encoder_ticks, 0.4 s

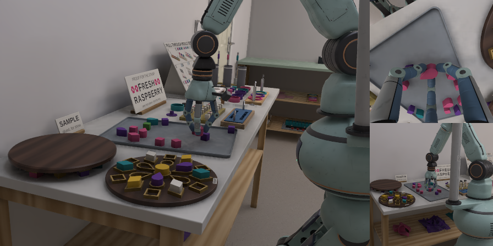R joints -25 24 124 -7 26 -15, 345 167 60, -1 0 -100, 70 71 -1, 23, tips 0 -20 146, 17 10 146, -17 10 146. Torso joints 280. Base. Camera -58 1112 365, 41 -87 -27, -89 -44 5
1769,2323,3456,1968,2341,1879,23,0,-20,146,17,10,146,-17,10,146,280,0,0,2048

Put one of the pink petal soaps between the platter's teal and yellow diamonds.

1674,2341,3372,1962,2413,2129,9,0,-16,145,13,7,145,-13,7,144,280,0,0,2048
